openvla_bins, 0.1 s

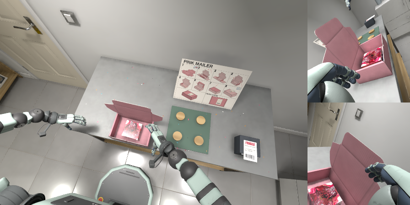R -21 182 730, -45 34 83, -21 -94 28, 81, tips 13 -28 92, 18 106 93, 3 106 94, -11 107 91. L -441 136 872, 24 54 80, -94 35 5, 78, tips 12 6 105, 17 -84 105, 4 -85 106, -11 -85 102. Base. Camera 1819, 0 -39 -92

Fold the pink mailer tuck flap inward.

128 131 135 128 128 128 255 128 128 128 128 128 128 128 128 128 128 128 128 128 131 135 128 128 128 247 128 128 128 128 128 128 128 128 128 128 128 128 128 128 128
